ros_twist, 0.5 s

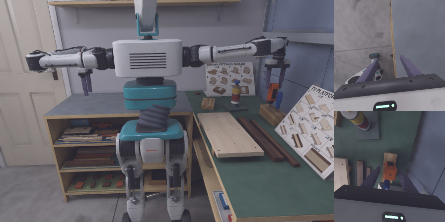R 181 -752 206, 0 1 -100, -1 -100 -1, 67. L 302 421 173, 0 0 -100, 100 3 0, 81. Base. Camera -1040 -46 542, 93 -3 -36, -4 -100 -2

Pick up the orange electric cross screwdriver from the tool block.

right_twist: {linear: {x: -0.001, y: 0.000, z: -0.104}, angular: {x: 0.00, y: 0.00, z: 0.00}}
right_gripper: {position: 0.067}
left_twist: {linear: {x: 0.000, y: 0.000, z: 0.000}, angular: {x: 0.00, y: 0.00, z: 0.00}}
left_gripper: {position: 0.081}
cmd_vel: {linear: {x: 0.000, y: 0.000}, angular: {z: 0.000}}
